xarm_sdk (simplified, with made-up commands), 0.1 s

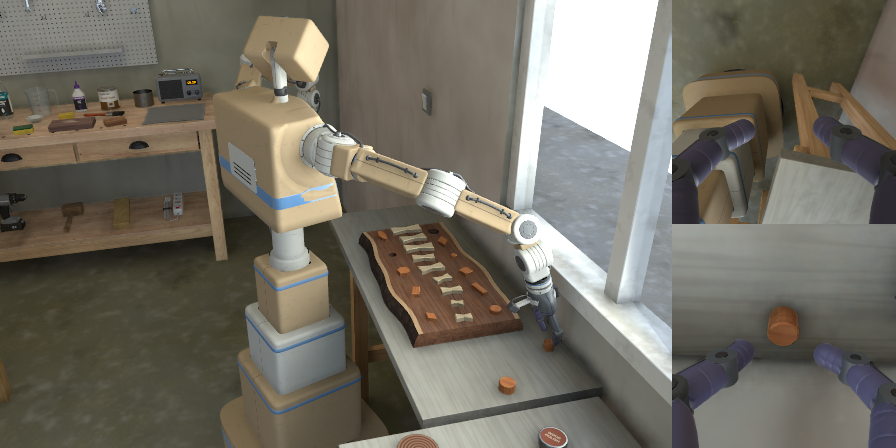R 360 -725 50, 28 -9 -96, 31 95 0, 41, tips 0 -29 146, 0 29 146. L 301 400 167, 0 0 -100, 100 -4 0, 40, tips 0 29 146, 0 -28 146. Base. Camera -691 -1562 996, 43 78 -45, 87 -50 -4
right.set_servo_cartesian([360.2, -724.9, 49.6, -180.0, 17.1, 161.7])
right.set_gripper_position(275)
right.move_thumb(0.0, -28.8, 146.3)
right.move_index(0.0, 28.6, 146.5)
left.set_servo_cartesian([301.5, 399.5, 167.1, -179.8, -0.1, 87.7])
left.set_gripper_position(270)
left.move_thumb(0.0, 28.5, 146.1)
left.move_index(0.0, -28.1, 146.4)
base.move(0.0, 0.0, 0.0)

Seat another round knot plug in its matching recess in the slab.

right.set_servo_cartesian([359.1, -725.9, 31.8, -180.0, 17.0, 160.8])
right.set_gripper_position(201)
right.move_thumb(0.0, -22.9, 146.3)
right.move_index(0.0, 23.6, 146.5)
left.set_servo_cartesian([301.5, 399.5, 167.0, -179.8, 0.0, 87.7])
left.set_gripper_position(269)
left.move_thumb(0.0, 28.2, 146.2)
left.move_index(0.0, -27.6, 146.7)
